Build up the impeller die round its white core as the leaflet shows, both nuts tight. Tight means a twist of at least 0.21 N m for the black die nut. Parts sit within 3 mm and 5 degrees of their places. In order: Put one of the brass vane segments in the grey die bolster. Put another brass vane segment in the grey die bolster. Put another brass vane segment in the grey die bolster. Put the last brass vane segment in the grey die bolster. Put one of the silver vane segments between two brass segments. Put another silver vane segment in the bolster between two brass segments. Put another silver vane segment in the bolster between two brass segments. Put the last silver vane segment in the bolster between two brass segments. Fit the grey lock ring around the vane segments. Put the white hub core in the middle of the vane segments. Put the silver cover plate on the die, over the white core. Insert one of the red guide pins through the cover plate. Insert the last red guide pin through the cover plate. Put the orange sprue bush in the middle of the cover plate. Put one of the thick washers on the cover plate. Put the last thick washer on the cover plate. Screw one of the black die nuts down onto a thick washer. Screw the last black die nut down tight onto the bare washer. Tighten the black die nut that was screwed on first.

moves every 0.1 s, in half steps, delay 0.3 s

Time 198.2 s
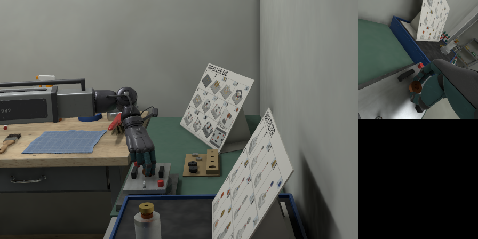C517 R471655620504600499536498407027t515525622i524566623m506567622r492529565l483531556e432605641

R501508501
R501506501
hold
R503506500
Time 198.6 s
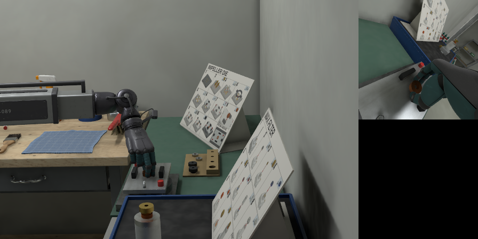C517 R471657621504600498536497407027t515525622i524566623m506567623r492529565l483531556e432606642

R503500500
hold
hold
hold
hold
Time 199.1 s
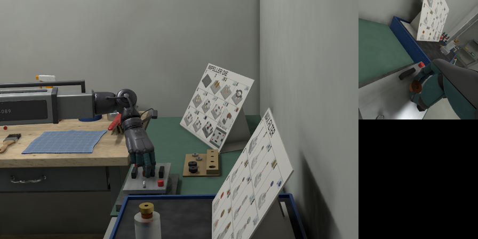C517 R471657621504600498536497407027t515525622i524567623m506567623r492529565l483531556e432606642

hold
Rt502510498i499494499m500495499r500500499
Rt500501500i500499500m500499500r500500499l500500501
Rt500499500i500501500m500501500r499500500l500500499
Rr500500499l501500500
Rt500499500i500501500m500501500r500500499l501500500
Rt500499500r501500500l500500501
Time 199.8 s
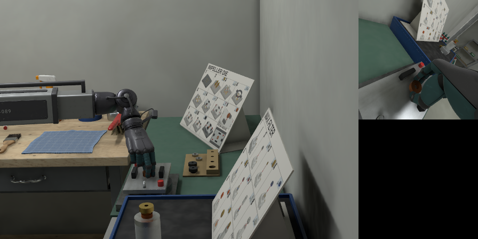C517 R471657621504600498536497407029t515525622i524568623m506568623r492529565l483531556e432606642

Rt500495500i500504500m500504500r500501500
Rt500491500i500509500m500508500r500500504l499500505
Rt500490500i500507500r499499506l500499507
Rt500492500r499501508l500501507
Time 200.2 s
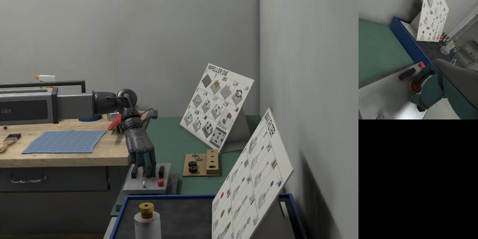C517 R471657621504600498536497407031t515524622i524569623m506570623r492529565l483531556e432606642

Rm500501499r499502506l500501504
Rr500502505l500500503
R500496500t500499500r500502504l500501506
R500484500r500501503l500501506
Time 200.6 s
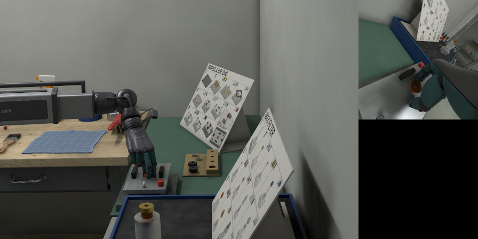C517 R471657621504600498536497407048t515514622i524577623m506577623r492529573l483531563e432606642

R501478501t500503500
Rt500505500
hold
hold
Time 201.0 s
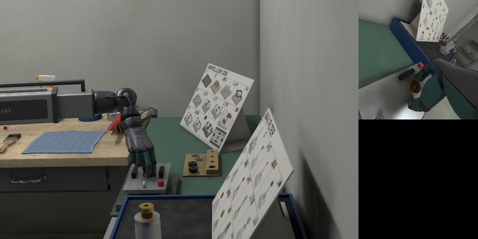C517 R471655621504600498536497407049t515513622i524577623m506577623r491531578l482532569e432605642

hold
Ri499501499m500499500
Rt500495501i498507499m499492498
Rt500485502i496516498m498481490
Rt500478501i495522497m499468477
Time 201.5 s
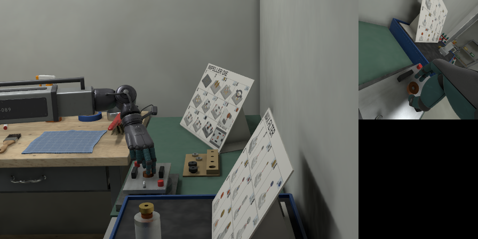C517 R471653621504600498536497407045t515518622i524577623m506577623r491531578l482532570e432604642

Rt500479499i494518496m501470471
Rt500486498m501481477
Rm501492487
Rm501497494
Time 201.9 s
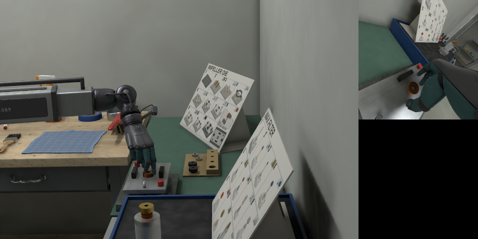C517 R471653621504600498536497407058t515500624i519597621m505550606r491531578l482532570e432604642

Rm500499497
R506498509499496501500t500504500i499497501
R517494529499484501500t500508500i499494502
R526492553500470500500t500510500i500492502
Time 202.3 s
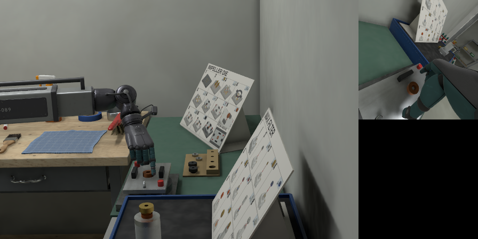C517 R471653621504600498536497407065t515490622i516603619m506537588r491531578l482532570e432604642

R537490576500456500500t500510500i500491502
R544488591501448501500t500509496i500491497
R548490596501446501500t500511489i500490492
R549492597501444501500t500510487i500490487
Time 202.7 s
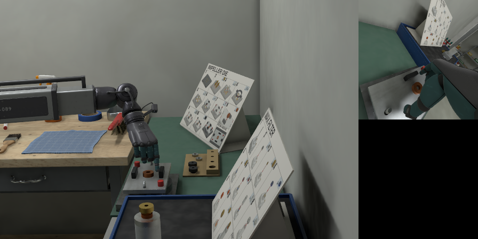C517 R475652629504600498551497414052t515499622i515595621m506536587r491531578l482532570e432602648

R548496598500444500500t501509489i501491487
R548498598500444500500t501509493i501491492
R548502598501442501500t501505497i501496496
R548510596501444501500t501505498i501497499
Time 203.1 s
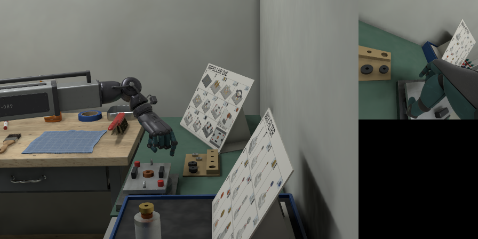C517 R485650650502600499581498442031t515513610i515582611m506536587r491531578l482532570e437600657

R547522591503446500500t501504498i501496499
R545536593503446500500t500505499i501494498m500500499r500500499
R544546588500448500500t500500499i500499500m501500500
R541552583500452500500t500501499i500499500
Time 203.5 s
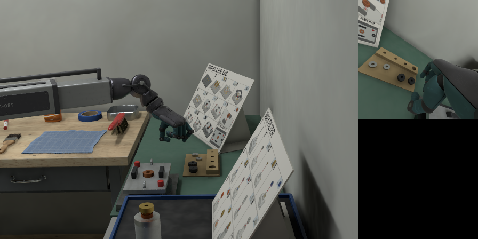C517 R495651671501600499598499480020t517521605i517576605m506536587r491531578l482532570e445602666

R538558577501456499500t501506498i501494498m500499498r500499497l500500499
R534554567501462499500t500501500i500499500m499500500r500500499l500501501
R525542548503470500500t500498501
R515526530503482500500i499503502r500500501
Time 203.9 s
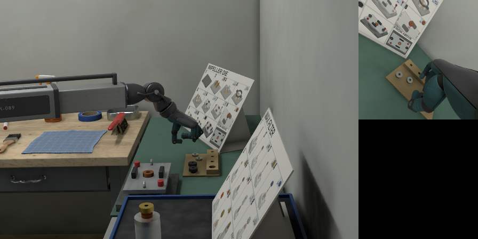C517 R503660687500600499599500514017t517523604i517573605m507536586r491531578l482532570e454608672

R507512513m500500501
R501502501500498500500
hold
Rr500500499
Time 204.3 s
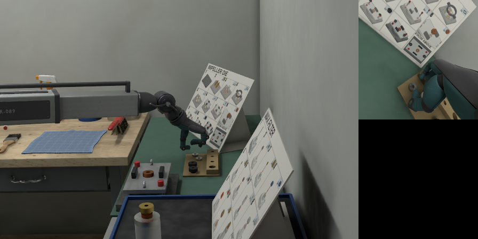C517 R509669699501600500593500536016t517523604i517572605m506536586r491531578l482532570e462616677

hold
R501502501
R501514499501500501500
R503526497
R503530497
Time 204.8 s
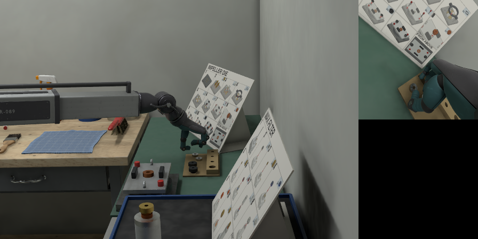C517 R509669699501600499593500536016t517523604i517572606m506536587r491531578l482533570e462616677

R501526499
R501516499
hold
hold
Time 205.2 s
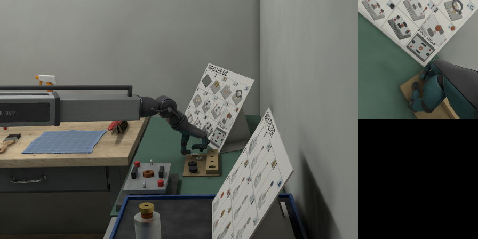C517 R509674698500600500593500536016t517523604i517572606m506536587r491532578l482533570e462621676

hold
R500504500
R500506500
R500508500
R500500500
hold
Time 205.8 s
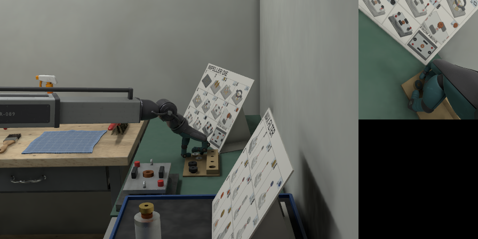C517 R509676698500600500593500536016t517523604i517572605m506536587r491532578l482533570e462622676

hold
hold
hold
hold
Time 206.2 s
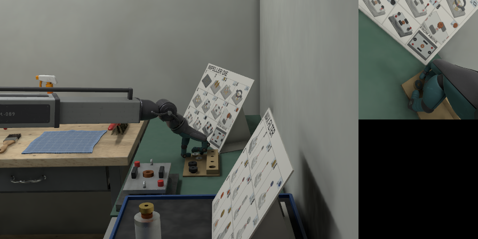C517 R509676698500600500593500536016t517523604i517572605m506536587r491532578l482533570e462622676

Rt500503500i500497500
Rt500505500i500495500
hold
Rt500503500i500495500
Rt500502499i501495499
Rt500502499i501495499
Rt500501500i500499500
Rt500500499i500498499m500500499r500499498l500500499
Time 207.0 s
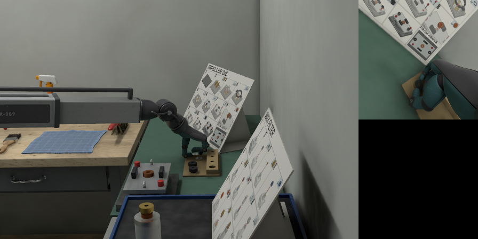C517 R509676698500600500593500536008t517528604i518566605m506536587r491532578l482533570e462622676

R503502500m500499496r500499496l501499497
Rt501502499i501497499m501498496l501499496
R500502500m501498496r500499496l501499496
R500502500m500499496r500499496
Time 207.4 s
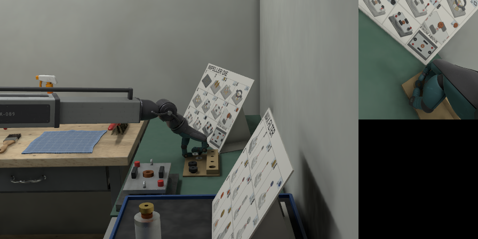C517 R509676698500600500593500536007t517528604i518564605m506536585r491531577l482532569e462622676

Ri500497499r500499496l501500498
Rm500500497
hold
hold
R500484497
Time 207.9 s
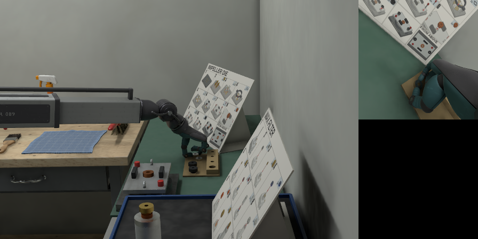C517 R509676698500600500593500536005t518529604i518564605m507534579r492530572l483531564e462622676

R497466491500502500500
R491456473500510500500
R481452452500518500500
R474448433500524500500
R469446422500528500500
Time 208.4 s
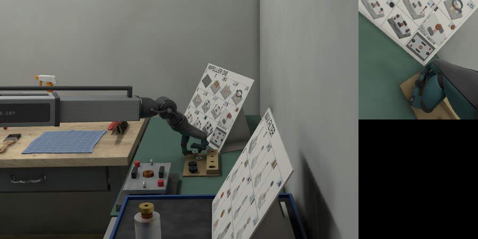C517 R509672698500600500593500536005t518529604i518564605m507534578r492530572l483531564e462619675

R467448415500530500500
R466452413499532501500
R466460410499534501500
R465472409499534501500
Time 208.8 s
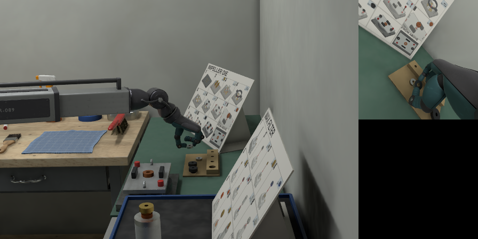C517 R504661684500600501598499519005t518529604i518564605m507534578r492530572l483531564e454610667

R463480405499534501500
R462486403499536501500
R462494403499536501500
R462498403499536501500
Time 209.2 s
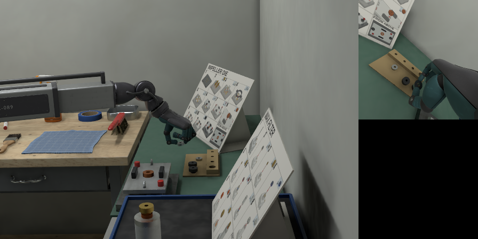C517 R495652662500600501600500491005t518529604i518564605m507534578r492530572l483531564e442601652

R463500402499536501500
R463502402499536501500
R463502402499536501500
R463502402499536501500
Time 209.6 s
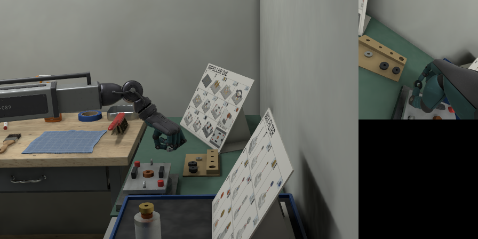C517 R486650641500600501594500465005t518529604i518564605m507534578r492530572l483531564e434600641

R462502403499538501500
R462502403499536501500
R465504406499534501500
R467508412499534501500
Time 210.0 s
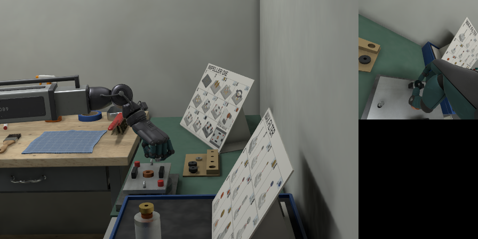C517 R478651620500600501581500441005t518529604i518564605m507534578r492530572l483531564e428600629

R476516435497526500500
R484520460499516501500
R495514483t498502499r500500498
hold
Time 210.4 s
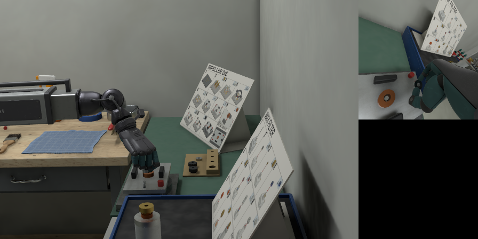C517 R471651602501600501565501424005t518529604i518564605m507534578r492530572l483531564e425601620

R503502500497500500500
hold
R501500501
R501500501501500501500
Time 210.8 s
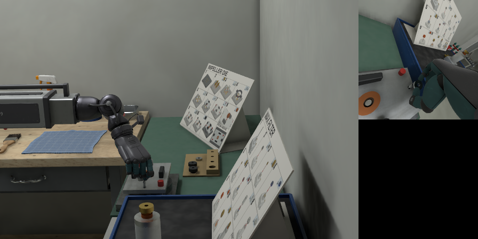C517 R468654596500600501560501420004t517530604i518564605m507534578r492530571l483531563e424603617

R504502504510500507500
R507504507517500512500
R510506507520500512500
R510506507518500510500t501501498
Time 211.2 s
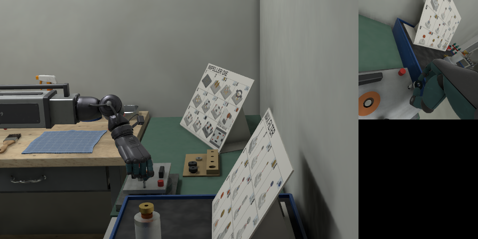C517 R468654597499600501560502420004t516530604i518564605m507534578r492530571l483531563e425603616

R506502506511500506500
hold
R500500500501500501500
hold
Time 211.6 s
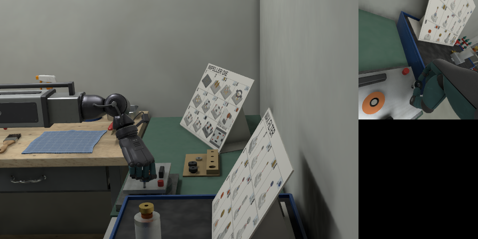C517 R470655598492599515559517421004t517530604i518564605m507534578r492530571l483531563e430601613

hold
hold
R503504503
R503508503
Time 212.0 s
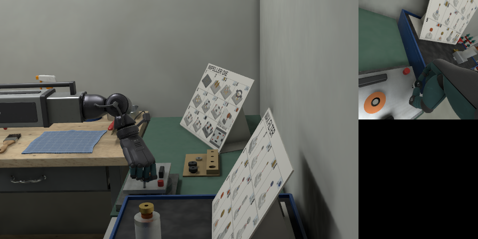C517 R470655598491598516559518421005t517529604i518564605m507534578r492530571l483531563e431601612

R501510501
R500510500
R501510501
R501510501
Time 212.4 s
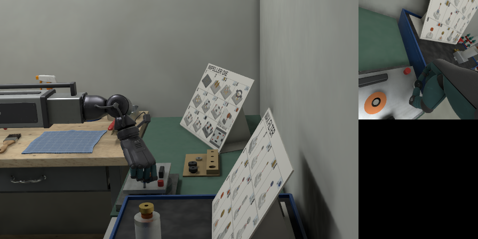C517 R470656599491598516559518421005t517529604i518564605m507534578r492530571l483531563e431602612

R501510501499500499500
R501508501
R501508501
R501510501
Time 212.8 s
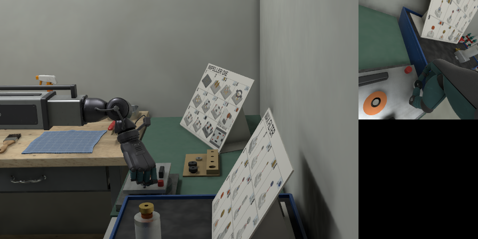C517 R470659599491598516559518421005t517529604i518564605m507534578r492530571l483531563e430604612

R501512501
R501510501
R501500501
hold
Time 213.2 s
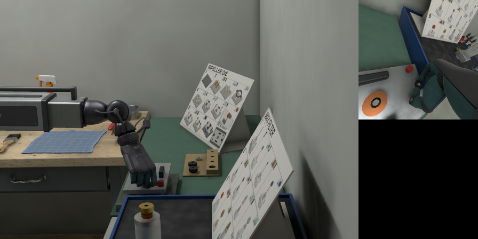C517 R470661599492598515559517421004t517529604i518564604m507534578r492530571l483531563e430606612

hold
hold
hold
hold
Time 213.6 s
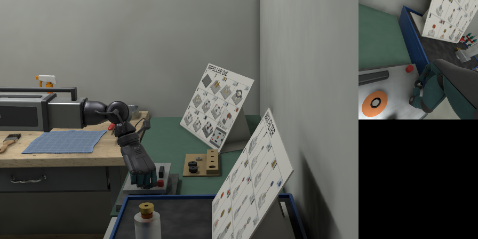C517 R470661599492598515559517421005t517529604i518564604m507534578r492530571l483531563e430606612

Rt500501499i500498500
Ri500499500r500500499
Rt500499500i500501500r500500499
Rr499500500
Rt500499500i500501500r499500500
Rt500498500i500502500r500500499
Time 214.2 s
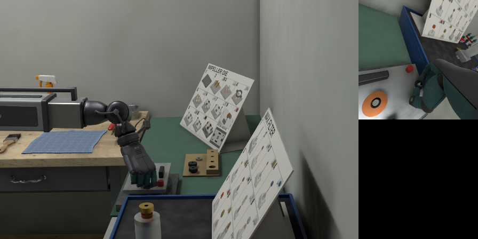C517 R470661599492598515559517421005t517529604i518564605m507534578r492530571l483531563e430606612

Rt500497500i500503501r500500499
Rt499495501i498508501m500500502r500500501l500500502
Rt499496500i498509501m500501505r500501503
Ri498509501m500501503l499501504
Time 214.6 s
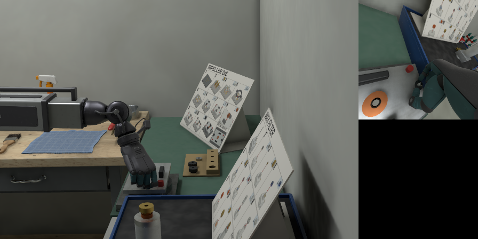C517 R470661599491598515559517421008t518527604i518565604m507534578r492530572l483531563e430606612

Ri499507501m500501503r500501503
R503488500i499506501m499501503r500501503
R504470504499498501500l500501502
R512464524499486501500i500499500m500501503l501500503
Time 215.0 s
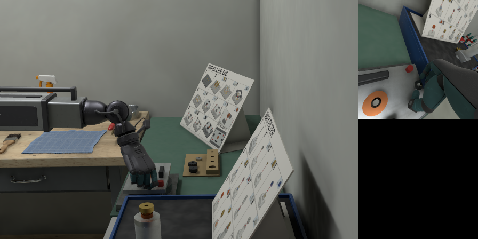C517 R470660599492598515559517421016t517523604i517572604m507535582r492531575l482532567e430605613

R525470548499472499500i500496500
R536480571497460497500r500500501
R541484588496450496500
R545488595496446496500i500499500
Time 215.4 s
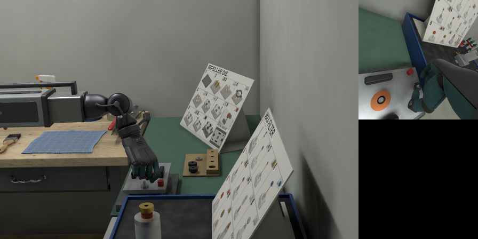C517 R472654604490599513567516428017t517523604i517575605m506536586r492531578l482532570e431600616

R545490598497444497500
R547492597499444496500
R547496597500444494500
R547498597500444494500
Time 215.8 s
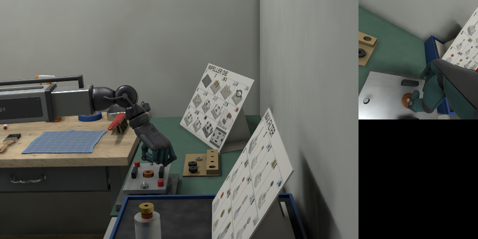C517 R480651621489599506588513454016t517523604i517573605m507536586r492531578l482532570e435599624

R545500598500444494500
R545504598502444493500
R545510595502444493500
R545520593503446494500
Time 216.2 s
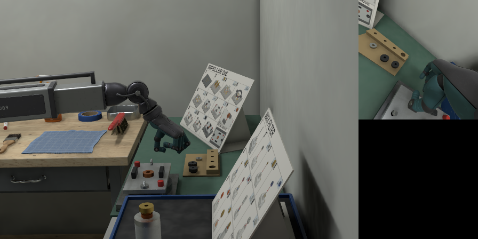C517 R491650644491600500600509500016t517523604i517573605m507536586r492531579l482532570e444598637

R545532590503448494500
R542542590503448494500
R541548585504450496500
R538550580504452496500
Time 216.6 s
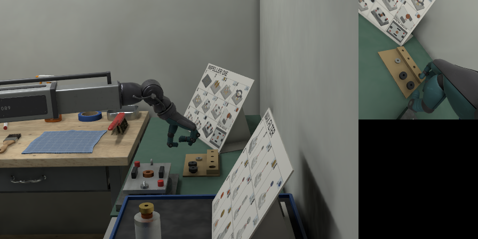C517 R501654665495600497591505540016t517523604i517573605m507536586r492531579l482532570e456602647

R537554576504456496500
R530544560504464496500
R522534543503474497500
R511518523503486500500
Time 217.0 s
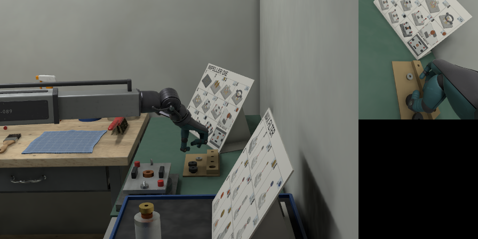C517 R510665682499600498571502570016t517523604i517573605m507536586r492531579l482532570e469612656

R503506509503496500500
hold
hold
R503514497
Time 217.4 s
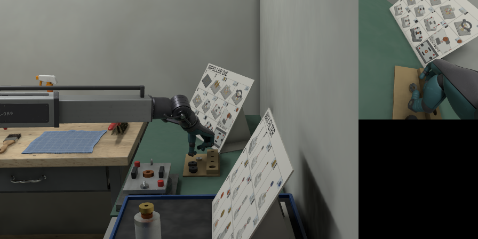C517 R512669689500600499562500579016t517523604i517573605m507536586r492531579l482532570e474617659

R503526494
R504528496
R501524499
R500514500
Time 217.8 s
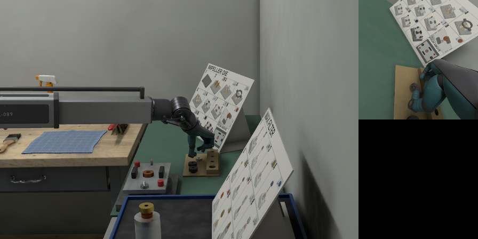C517 R513672688500600500562500578016t517523604i517573605m507536586r492531579l482532570e474619658

R500506500
R500502500501502501500
R500500500
Rm499500501
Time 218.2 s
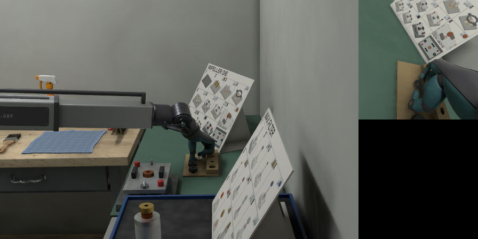C517 R513676688501600500562500578016t517523604i517573605m507536586r492531579l482532570e475622658

hold
R501504501
R501508501
R500500500m500501500
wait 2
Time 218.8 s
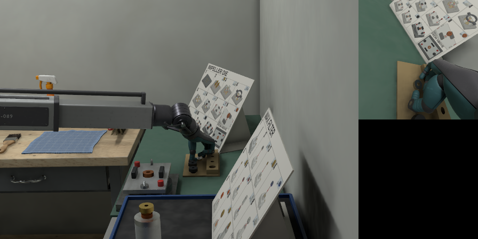C517 R513676688500600501563499578016t517523604i517572605m506536587r492531579l482532570e475622658

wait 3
Rt500501500i500499500
Rt501504500i501496500
Rt501505500i501495500
Ri501495500
Ri500495500
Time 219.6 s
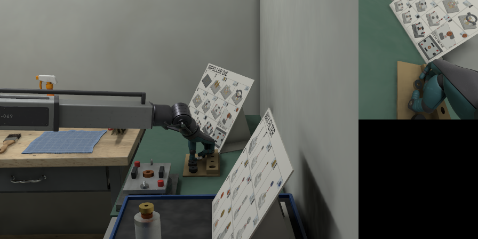C517 R513676688500600500563500578015t517524604i517571605m506536587r492531579l482532570e475622658

Rt500502500i500495499
Rt500502500i500495499
Rt500503500i500498499
Rt500500499i500498499m500499499r500500498
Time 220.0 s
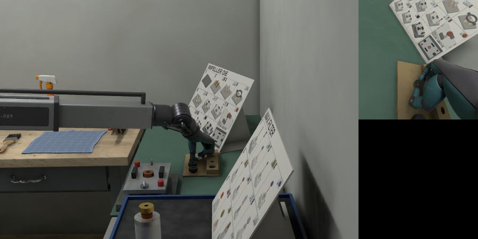C517 R513676688500600500563500578007t518528604i518565605m506537587r492531579l482532570e475622658

R500502500t500500499m501498496r500499496l501500497
R501504501t500502499i500496499l501499497
Rm500498496r500499496l501499497
R501504499499498501500m500499496r500499496l501500497
